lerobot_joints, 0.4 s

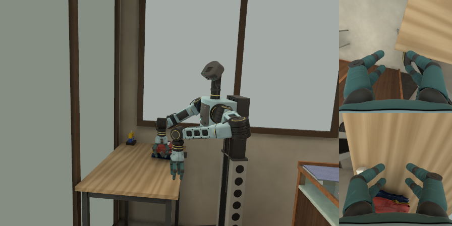R joints 51 28 -68 111 58 -103 78, 386 -59 886, 0 0 -100, 100 -8 0, 43, tips 18 -30 131, 19 30 131, -19 30 131, -19 -30 131. L joints 104 90 -117 126 -98 78 -54, 358 358 917, 1 0 -100, 0 -100 0, 45, tips 18 30 131, 19 -31 131, -19 -31 131, -19 31 131. Torso joints 720. Base. Camera 614 1626 1450, -16 -97 -16, -99 15 4
{"right_j1.pos": 50.9, "right_j2.pos": 27.6, "right_j3.pos": -68.3, "right_j4.pos": 111.3, "right_j5.pos": 57.8, "right_j6.pos": -102.6, "right_j7.pos": 77.8, "right_grip.pos": 39, "right_thumb_x.pos": 18.3, "right_thumb_y.pos": -29.6, "right_thumb_z.pos": 131.1, "right_index_x.pos": 18.6, "right_index_y.pos": 30.0, "right_index_z.pos": 131.2, "right_middle_x.pos": -18.6, "right_middle_y.pos": 30.4, "right_middle_z.pos": 130.6, "right_ring_x.pos": -18.6, "right_ring_y.pos": -30.2, "right_ring_z.pos": 131.5, "left_j1.pos": 103.5, "left_j2.pos": 90.0, "left_j3.pos": -117.4, "left_j4.pos": 125.5, "left_j5.pos": -98.5, "left_j6.pos": 78.4, "left_j7.pos": -53.7, "left_grip.pos": 40, "left_thumb_x.pos": 18.2, "left_thumb_y.pos": 30.4, "left_thumb_z.pos": 131.1, "left_index_x.pos": 18.6, "left_index_y.pos": -30.6, "left_index_z.pos": 131.1, "left_middle_x.pos": -18.6, "left_middle_y.pos": -31.0, "left_middle_z.pos": 131.0, "left_ring_x.pos": -18.6, "left_ring_y.pos": 30.8, "left_ring_z.pos": 131.1, "t1.pos": 720.4, "forward.pos": 0.0, "left.pos": 0.0, "turn_left.pos": 0.0}

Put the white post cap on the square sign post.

{"right_j1.pos": 51.0, "right_j2.pos": 27.4, "right_j3.pos": -68.3, "right_j4.pos": 110.4, "right_j5.pos": 57.8, "right_j6.pos": -102.3, "right_j7.pos": 77.2, "right_grip.pos": 39, "right_thumb_x.pos": 18.3, "right_thumb_y.pos": -29.6, "right_thumb_z.pos": 131.1, "right_index_x.pos": 18.6, "right_index_y.pos": 29.9, "right_index_z.pos": 131.3, "right_middle_x.pos": -18.6, "right_middle_y.pos": 30.6, "right_middle_z.pos": 130.5, "right_ring_x.pos": -18.6, "right_ring_y.pos": -30.1, "right_ring_z.pos": 131.5, "left_j1.pos": 103.4, "left_j2.pos": 89.2, "left_j3.pos": -117.5, "left_j4.pos": 124.7, "left_j5.pos": -98.2, "left_j6.pos": 78.1, "left_j7.pos": -53.8, "left_grip.pos": 40, "left_thumb_x.pos": 18.2, "left_thumb_y.pos": 30.2, "left_thumb_z.pos": 131.1, "left_index_x.pos": 18.6, "left_index_y.pos": -30.5, "left_index_z.pos": 131.0, "left_middle_x.pos": -18.6, "left_middle_y.pos": -31.1, "left_middle_z.pos": 131.3, "left_ring_x.pos": -18.6, "left_ring_y.pos": 31.1, "left_ring_z.pos": 131.0, "t1.pos": 720.4, "forward.pos": -92.6, "left.pos": -0.1, "turn_left.pos": 0.0}
